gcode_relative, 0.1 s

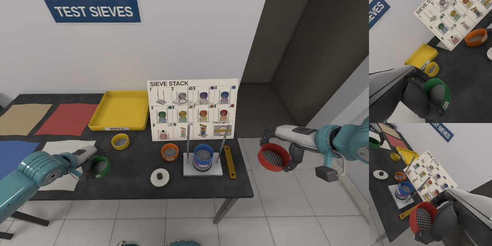R 354 -261 1051, -1 0 -100, 93 37 -1, 72, tips 15 5 124, 21 92 126, 5 92 125. L 404 340 880, 0 0 -100, -100 4 0, 73, tips 15 -6 124, 21 -93 125, 4 -93 125. Base. Head 0 48. Camera 120 0 1448, 67 0 -74, 0 -100 0

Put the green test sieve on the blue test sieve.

T1 G91 G1 X0.0 Y0.0 Z0.0 A0.0 B0.0 C0.0 S57.7
T2 G91 G1 X-1.9 Y-12.7 Z5.6 A0.1 B-0.1 C-0.2 S57.7
